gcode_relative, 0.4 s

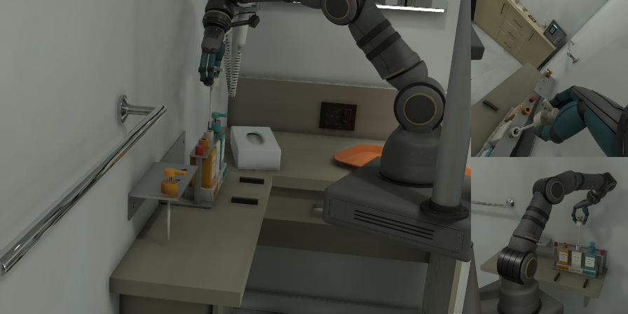R 501 121 264, 0 0 -100, -25 97 0, 25, tips 13 19 104, 17 57 105, 3 56 105. Base. Camera -360 1397 571, 50 -81 -30, -84 -54 5

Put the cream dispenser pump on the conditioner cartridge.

G91 G1 X-0.2 Y0.9 Z-41.3 A0.1 B0.0 C7.0 S10.1
